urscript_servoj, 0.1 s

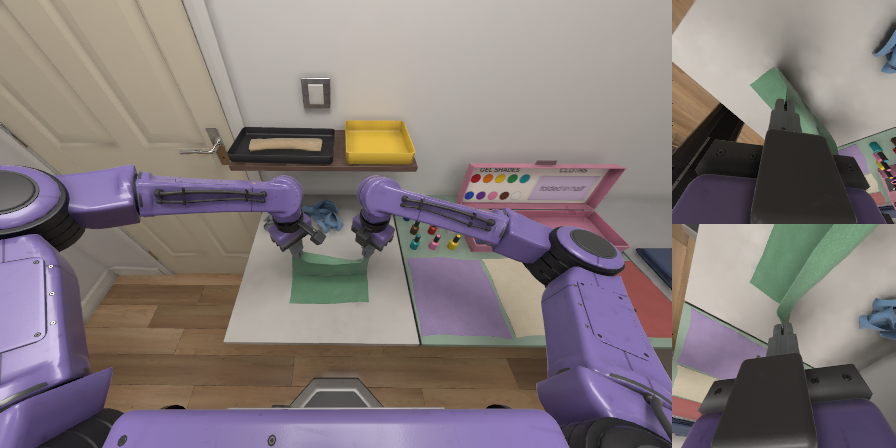R joints 83 35 94 105 -59 -112 -30, 470 -90 153, 0 0 -100, 70 71 -1, 2. L joints 116 32 57 106 -49 -80 130, 469 109 153, -1 0 -100, 69 -72 -1, 2. Torso joints 748. Base. Head 0 50. Camera 127 0 679, 64 0 -77, 0 -100 0
servoj([1.4485, 0.6195, 1.6479, 1.8240, -1.0223, -1.9612, -0.5215]) # right
rq_move(250) # right
servoj([2.0237, 0.5556, 0.9967, 1.8502, -0.8588, -1.3925, 2.2774]) # left
rq_move(250) # left
set_torso([0.748])
set_base([0.000, 0.000, 0.0000])
set_head([-0.0015, 0.8715])

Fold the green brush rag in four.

servoj([1.3931, 0.5899, 1.6674, 1.7466, -1.0843, -1.9467, -0.5810]) # right
rq_move(255) # right
servoj([1.9632, 0.5275, 0.9981, 1.7723, -0.8912, -1.3724, 2.2378]) # left
rq_move(252) # left
